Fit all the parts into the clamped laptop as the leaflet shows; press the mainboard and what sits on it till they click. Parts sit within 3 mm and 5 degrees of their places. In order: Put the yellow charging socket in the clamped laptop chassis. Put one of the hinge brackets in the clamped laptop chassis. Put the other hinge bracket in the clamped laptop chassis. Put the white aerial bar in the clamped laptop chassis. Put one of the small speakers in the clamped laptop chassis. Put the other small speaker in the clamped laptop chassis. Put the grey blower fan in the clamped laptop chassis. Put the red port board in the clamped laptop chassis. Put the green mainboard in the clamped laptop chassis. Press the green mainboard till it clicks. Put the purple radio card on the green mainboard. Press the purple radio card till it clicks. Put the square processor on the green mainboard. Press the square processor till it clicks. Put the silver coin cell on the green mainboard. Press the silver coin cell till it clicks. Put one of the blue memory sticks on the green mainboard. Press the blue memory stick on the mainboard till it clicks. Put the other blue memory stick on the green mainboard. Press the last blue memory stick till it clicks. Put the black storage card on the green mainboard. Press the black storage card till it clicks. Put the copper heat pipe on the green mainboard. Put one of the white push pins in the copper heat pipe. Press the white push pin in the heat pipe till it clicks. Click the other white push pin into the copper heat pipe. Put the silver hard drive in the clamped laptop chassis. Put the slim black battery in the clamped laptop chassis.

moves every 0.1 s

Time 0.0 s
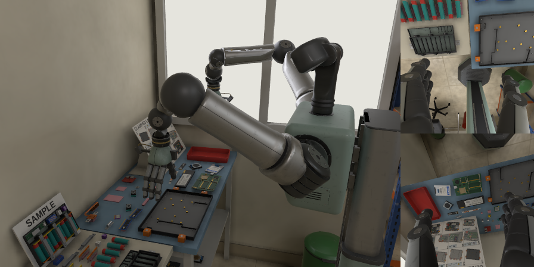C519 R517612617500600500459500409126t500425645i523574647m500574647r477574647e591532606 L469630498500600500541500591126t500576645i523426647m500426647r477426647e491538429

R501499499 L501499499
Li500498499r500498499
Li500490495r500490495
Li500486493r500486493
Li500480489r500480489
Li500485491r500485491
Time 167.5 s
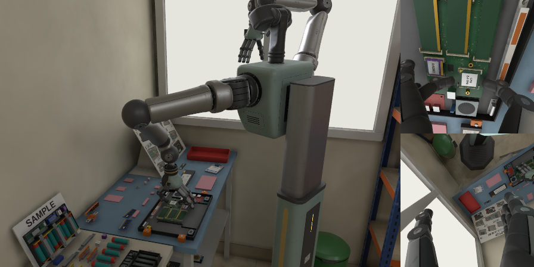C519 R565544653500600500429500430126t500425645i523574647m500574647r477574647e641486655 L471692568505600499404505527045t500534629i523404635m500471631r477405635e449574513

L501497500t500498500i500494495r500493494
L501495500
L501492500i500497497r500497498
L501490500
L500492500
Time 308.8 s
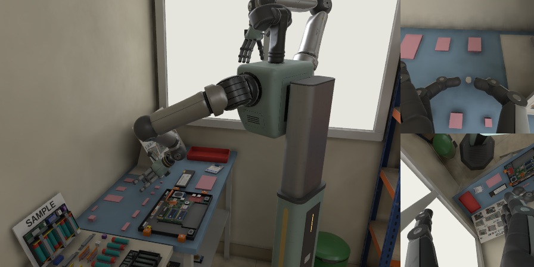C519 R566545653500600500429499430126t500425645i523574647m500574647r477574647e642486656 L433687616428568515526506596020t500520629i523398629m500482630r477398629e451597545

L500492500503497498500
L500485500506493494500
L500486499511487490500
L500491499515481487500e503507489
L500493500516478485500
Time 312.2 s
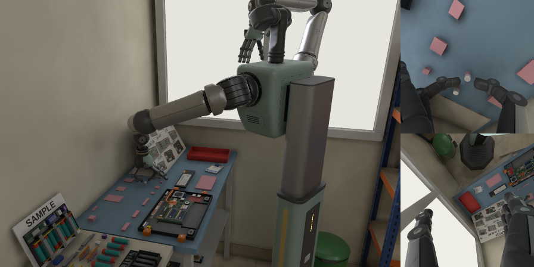C519 R565545653500600500429499430126t500425645i523574647m500574647r477574647e642486656 L433690617503600501403503475020t500520629i523398630m500482630r477398629e450592550

hold
hold
hold
Lt500497500m500503500
Lt500495500m500505500
hold
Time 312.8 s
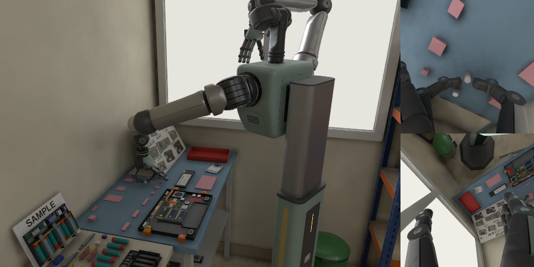C519 R566545653500600500429500430126t500425645i523574647m500574647r477574647e642486656 L433691617503600501403503475016t500518629i523398630m500484631r477398629e450593551

Lt500496500m500505500
Lt500497500m500505500
Lt500497500m500505500
Lt500496500m500505500
Lt500496500m500505500
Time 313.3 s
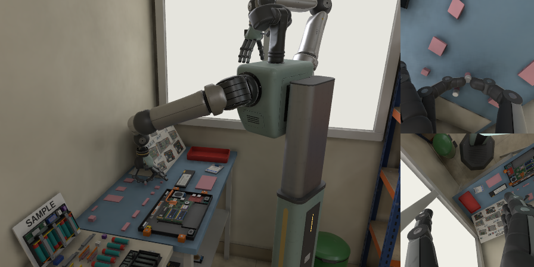C519 R566545653500600500429499430126t500425645i523574647m500574647r477574647e642486656 L433691617503600501403503475006t500514630i523398629m500490631r477398629e450593551

Lt500498498m500505497
Lt500492494i500504503m500514491r500505504
Lt500487489i500506505m500521483r500506505
Lt500485489i500506505m500523482r500506505
L500498499t500484489i500506505m500525481r500506505
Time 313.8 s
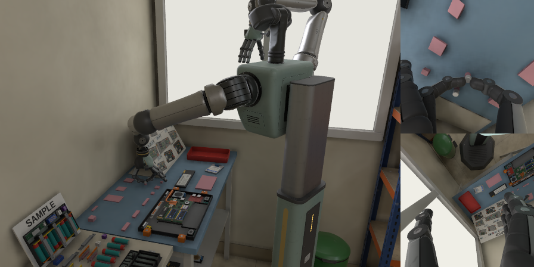C519 R565545653500600500429499430126t500425645i523574647m500574647r477574647e642486656 L433691617503600501403503475005t500513630i523404634m500490631r477404634e450593551

L500496499i500506505r500506505
L501493500i500507505r500507505
L501489500i500506504r500507504
L500486499
L500482499i500504502r500505503e495485499
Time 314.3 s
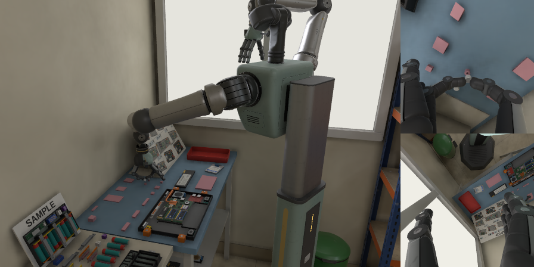C519 R565545653500600500429499430126t500425645i523574647m500574647r477574647e642486656 L433686617503600501403503475005t500514630i523412640m500491631r477413641e449591550

L501485500i500504502m500524482r500507504e495484501
L502492500i500504502e498493501
Li500505502
L501499499
Li500505502r500502501
